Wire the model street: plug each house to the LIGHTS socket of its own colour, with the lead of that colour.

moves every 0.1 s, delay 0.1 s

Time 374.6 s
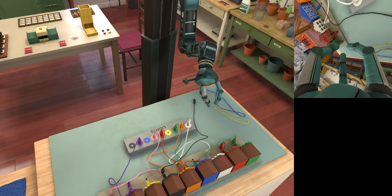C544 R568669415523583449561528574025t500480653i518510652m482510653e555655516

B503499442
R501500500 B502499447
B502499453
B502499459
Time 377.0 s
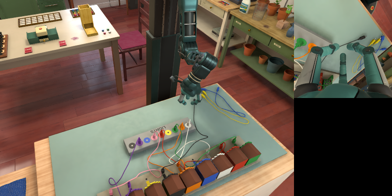C544 R552686434506597524586483549025t500480653i518510652m482510653e554648491

R525528517526503501500
R519524516522505501500
R511519515515507501500
R506515513508507502500
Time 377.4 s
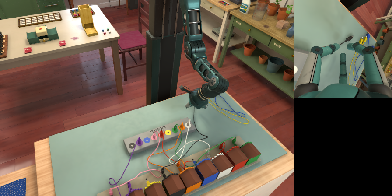C544 R562697442506583555588469537025t500480653i518510652m482510653e559641479

R502511509503505501500
R501507505501503501500
hold
hold
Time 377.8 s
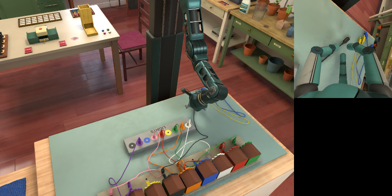C544 R564702447510576564591468525025t500480653i518510652m482510653e560639477

R500501500
hold
hold
hold
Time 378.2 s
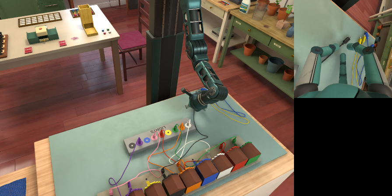C544 R564703447510577564591468525025t500480653i518510652m482510653e560639477

R500500505503500499500
R501501511507500498500
R502503518510500498500
R503505521512500498500
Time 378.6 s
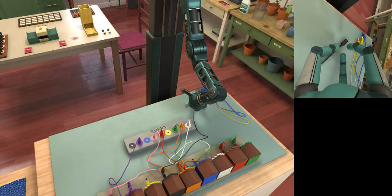C544 R565703450511572568591465523025t500480653i518510652m482510653e560639477

R503509517511500498500
R502510510508500499500
R501508505505501499500
R500506502
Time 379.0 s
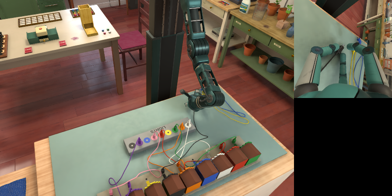C544 R566706457512561578590460517025t500480653i518510652m482510653e561636473

R499504501
R500503500
Rt500499500
Rm501500500
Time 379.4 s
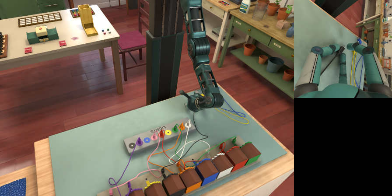C544 R565707457513560579590460516024t500481652i518510652m482510653e561633471

Rt500498500
hold
Rt500501501i498499500m503498500
Rt500503501i496498500m505497500
Rt500504501i496498500
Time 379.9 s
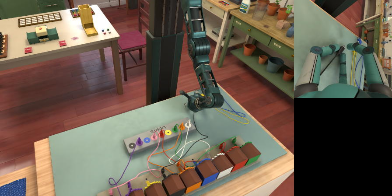C544 R565707457513560579590460516023t500481652i518510652m483510653e561633471

Rt500505500i496497500m505497500
Rt500505500i496497500m505497500
Rt500500499i495497500m501500500
Rt500499500i495497500
